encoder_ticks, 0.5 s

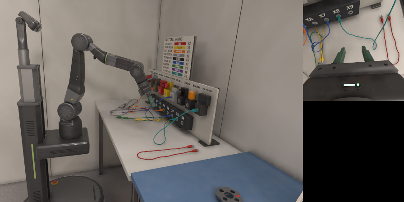R joints 23 19 83 8 51 -18, 534 -247 1020, 46 -8 -88, -16 -99 1, 52. Torso joints 347. Base. Camera 106 -1295 1328, 36 90 -25, 93 -35 7
2312,2261,2997,2140,2625,1846,52,347,0,0,2048

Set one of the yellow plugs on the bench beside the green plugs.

2057,2194,3184,1931,2534,2298,52,347,0,0,2048
